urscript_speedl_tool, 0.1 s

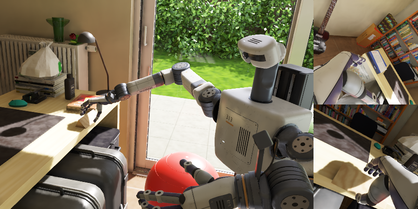R -314 610 1391, -37 92 -13, -91 -33 24, 62, tips 15 8 124, 21 85 125, 4 85 126, -13 86 122, -27 89 109. L 39 336 481, -66 18 73, 69 -25 68, 96, tips 15 12 123, 21 -106 124, 4 -106 125, -13 -107 122, -28 -104 102. Base. Camera 643, 2 35 94, 100 -7 0

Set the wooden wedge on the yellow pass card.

speedl(in_tool([-0.013, -0.022, 0.015, -0.14, 0.03, -0.01]), a=5) # right
rq_move(90) # right
set_thumb([0.000, 0.000, 0.000]) # right
set_index([0.000, 0.000, 0.000]) # right
set_middle([0.000, 0.000, 0.000]) # right
set_ring([0.000, 0.000, 0.000]) # right
set_little([-0.006, 0.016, -0.011]) # right
speedl(in_tool([0.000, 0.000, 0.000, 0.00, 0.00, 0.00]), a=5) # left
rq_move(0) # left
set_thumb([0.000, 0.000, 0.000]) # left
set_index([0.000, 0.000, 0.000]) # left
set_middle([0.000, 0.000, 0.000]) # left
set_ring([0.000, 0.000, 0.000]) # left
set_little([0.000, 0.000, 0.000]) # left
set_base([0.000, 0.000, 0.00])
